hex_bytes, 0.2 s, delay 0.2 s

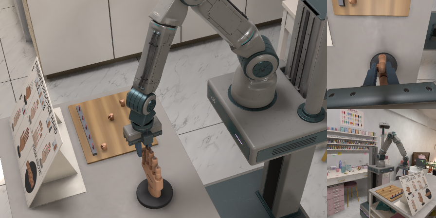R -81 1323 1124, -1 100 0, 90 1 44, 20. Base. Camera 1470, -1 71 70, 100 1 0

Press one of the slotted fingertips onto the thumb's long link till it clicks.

7FD7FE805800800800B40800800800
